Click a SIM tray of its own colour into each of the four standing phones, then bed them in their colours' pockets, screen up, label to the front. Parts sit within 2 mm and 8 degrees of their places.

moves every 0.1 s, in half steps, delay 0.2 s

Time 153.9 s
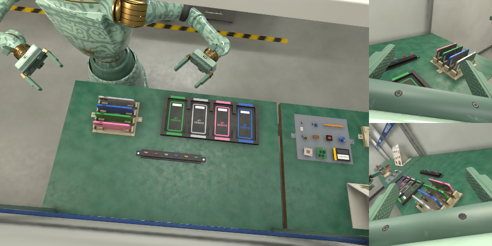C569 R385725376575506434436530430110e289750449 L514732386429507430431513571110e514741484

hold
B500502501
B500507502
B499513504
B498520506
B498526507
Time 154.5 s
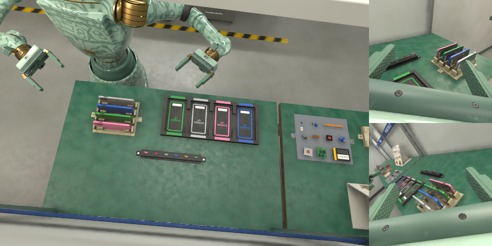C569 R388725375575506435436530429110e292750448 L517731386429507430431513571110e517741484

B498532509
B498537511
B497541512
B496545513
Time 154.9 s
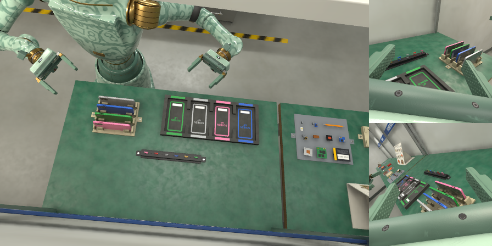C569 R402725372577506436438530428110e302750444 L531731386431507428429513569110e526741484

B496548514
B497549515
B497550515
R498500500 L498498500 B496550514
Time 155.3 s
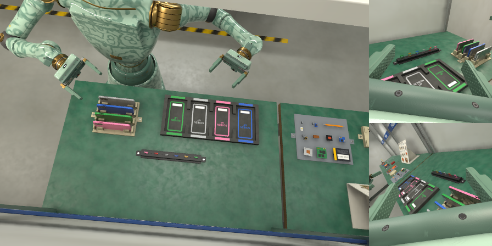C569 R430724367580506440441530425110e329750433 L558732387435507425426513566110e551741485

B496550514
B496547514
B497545514
B497541512
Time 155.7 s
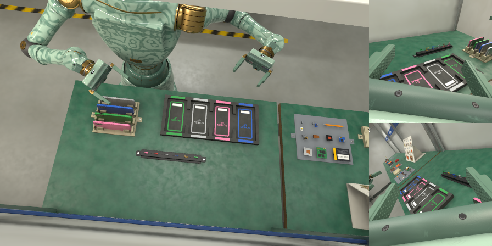C569 R457725364582506444445530422110e353750425 L584732390438507422423513562110e572741487

B497538511
B498532509
B498527508
B499521506
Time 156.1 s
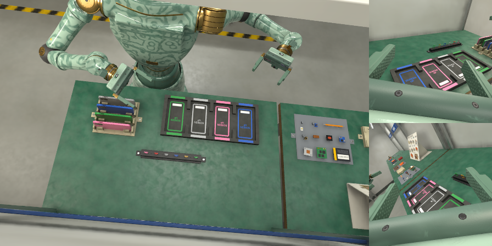C569 R478725362584506447447530420110e371750420 L604732392441507420421513560110e589741489

B499515504
B499508503
hold
hold
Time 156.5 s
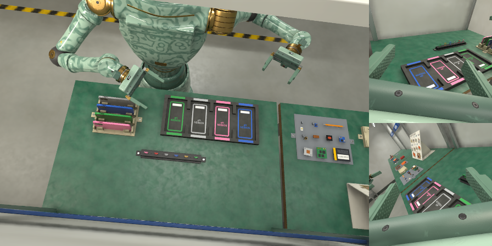C569 R486725362585507448449530420110e379750418 L612732394442507419420513559110e595741490

hold
hold
hold
hold
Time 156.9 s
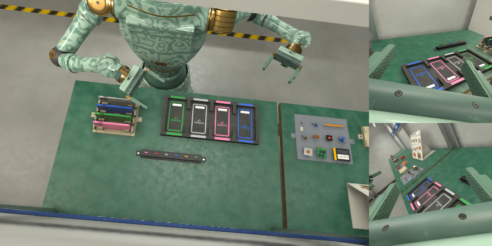C569 R486725362585506448449530420110e379750418 L611732394442507419420513558110e595741490

R498502490500502498460 L491502495500502502460
R494506479497504494460 L481504487499506504460
R487512464492506491460 L465508474497510505460
R477518449488510488460 L447512463495516507460
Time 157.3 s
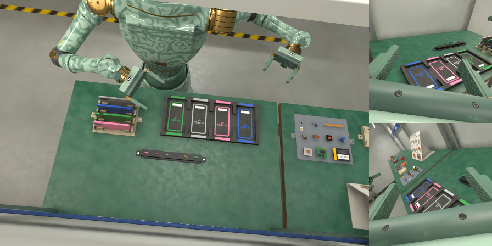C569 R486725360585504447448530420080e379751418 L609732393440506420421512560070e595742490

R458520448483512487460 L431516453496520511460
R442518457478512490487 L421518445496524511500
R425514479475510496500 L415518444497526509500
R413512501474506505500 L413520444499526506500
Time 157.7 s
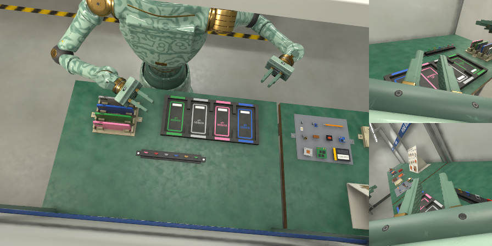C569 R477729349580490441444525421028e377753424 L595736382429498430430509571024e598748482

R407510523476500512500 L411518445499524504500
R405510535479496518500 L411518447500524502500
R408510545484492523500 L412520449502524498500
R409512551489488528500 L412520449503522495500
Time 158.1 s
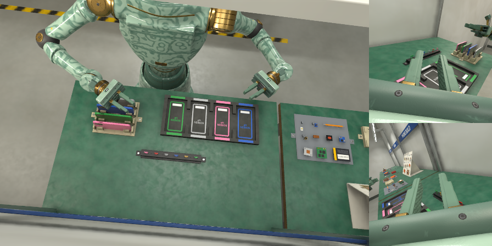C569 R457732353580486442442505419028e361736436 L575740370417495445445507583024e602753469

R413514550493486532500 L410518449505522493500
R419516547497484531500 L410518451506522491500
R424518542501482530500 L412518452506520489500
R428520539506482532500 L412518452505520485500
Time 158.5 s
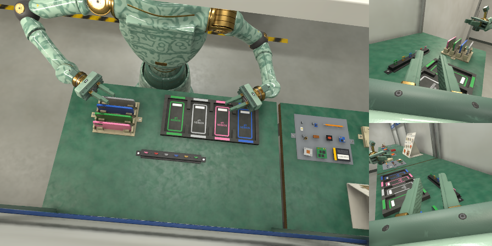C569 R437735364587502451452487413028e352712449 L555744359408500461461506592024e608754452

R431520535509484531500 L413516454507518483500
R436520530511484530500 L413516454509518480500
R439520525513484530500 L411518455508518478500
R440520519515484530500 L409518455508516476500
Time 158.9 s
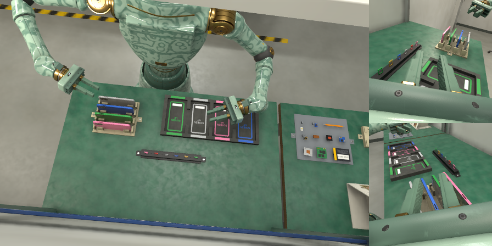C569 R422740372589526463466483407028e352703458 L534748349404513477477505597024e611751429

R443520512515486530500 L409516455508514476500e459496394
R448518505515486530500 L411516455508514474500e445498396
R453518498517486529500 L409518455507514472500
R458518491517488529500 L408518453505512473500
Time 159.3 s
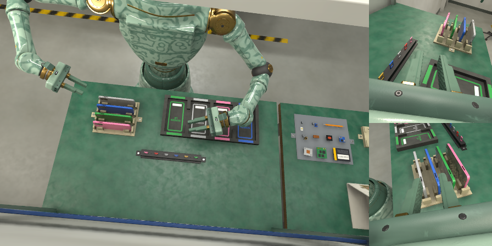C569 R409744375584549477480488403028e352702457 L514752339406531490491503600024e602750405

R469516483517488525500 L409518455503510473500
R476512478514490524500 L409518455503510471500
R484508478509492519500 L410518453501510471500
R493504485506496511500 L413516454499508472500
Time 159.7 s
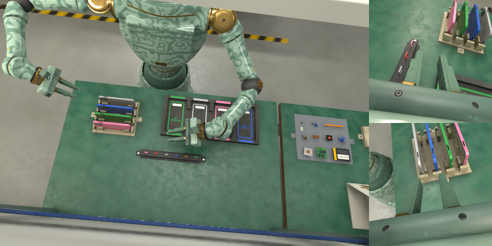C569 R401748372575566490490497401028e352706451 L496756330412548500500500600024e590746389

L424514463500506476500
L438512468498504480500
L457508477498502486500
L473504486499502492500
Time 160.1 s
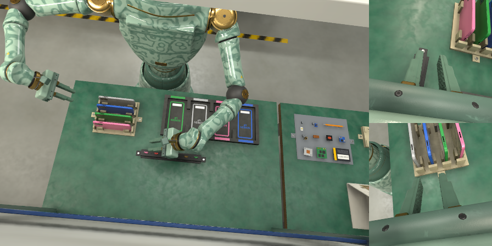C569 R400749369570571494492500400028e352710444 L477761320425566506507500600024e566736371

L489500494499500496500
hold
hold
R500500500 L500500502
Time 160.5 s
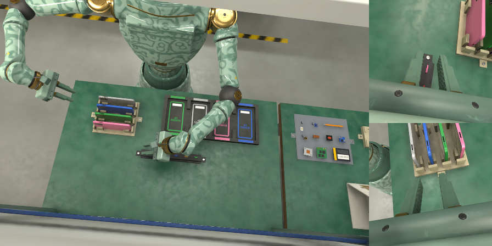C569 R400749369570571494492500400028e352710444 L473761318427569505508500600024e561733369

L500502502
L500510502
L500522502
L499536504500502502500
L499546504
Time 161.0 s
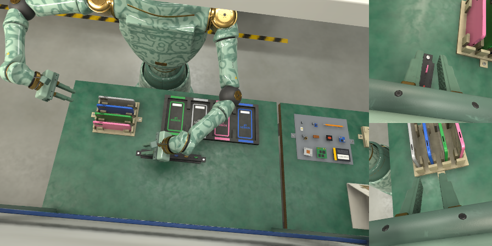C569 R400749369570571494492500400028e352710444 L473763319427569505508500600024e561735369

L501542504
L500536502
L500526502
L500520502
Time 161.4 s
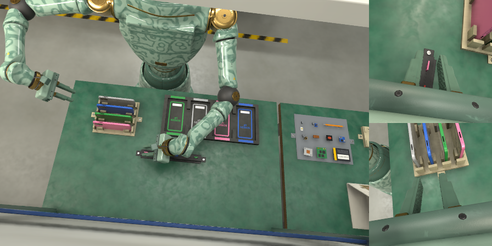C569 R400749369570571494492500400028e352710444 L473772319427568506509500600024e560739371

L500510500
hold
hold
L502500502500500500476
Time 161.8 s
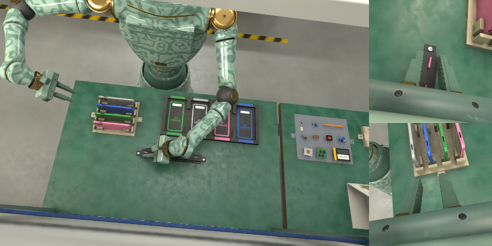C569 R400749369570571494492500400028e352710444 L473776319427568506509500600024e560740372

hold
L500498500
hold
hold
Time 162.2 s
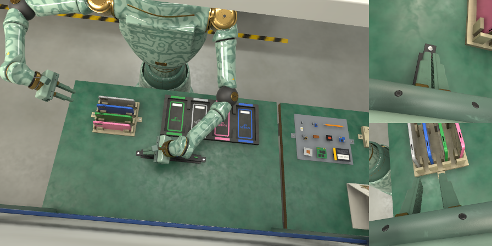C569 R400749369570571494492500400028e352710444 L473776319427568506509500600001e560740372

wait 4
L500498502
hold
hold
L500486500
L500470500
L500448502e505486493
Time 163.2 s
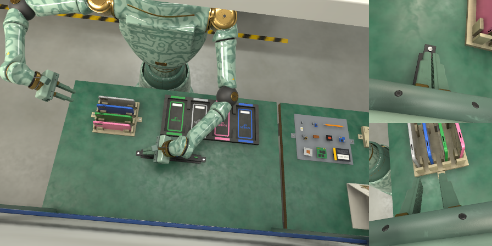C569 R400749369570571494492500400028e352710444 L473775319427568506509500600001e560739371

L499430504
L489422508
L478420516
L461440531
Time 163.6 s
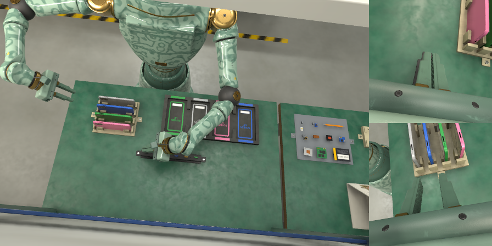C569 R400749369570571494492500400028e352710444 L472761320427568506508500600001e561734369

L443458543
L428480551
L419496559
L415504562500498500500e448518505
